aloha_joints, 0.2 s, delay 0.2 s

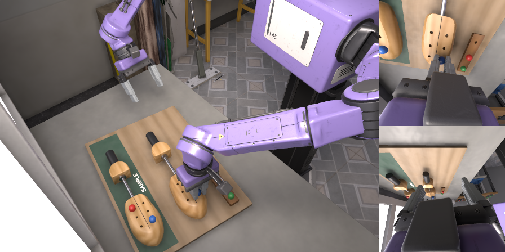R joints 112 44 55 84 -15 -76 118, 544 -166 139, -13 54 -83, -97 -23 1, 94. L joints 109 31 52 81 -46 -79 -28, 579 199 73, 0 0 -100, -100 0 0, 16. Torso joints 721. Base. Camera 787 528 792, -32 -57 -76, -86 52 -2
[1.901, 0.546, 0.913, 1.412, -0.795, -1.377, -0.487, 0.17, 1.951, 0.764, 0.953, 1.474, -0.262, -1.334, 2.063, 1.00, 0.721, 0.000, 0.000, 0.000]

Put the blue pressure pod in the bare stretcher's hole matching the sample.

[1.891, 0.544, 0.909, 1.410, -0.807, -1.361, -0.492, 0.00, 1.951, 0.764, 0.953, 1.474, -0.262, -1.334, 2.062, 1.00, 0.721, 0.000, 0.000, 0.000]
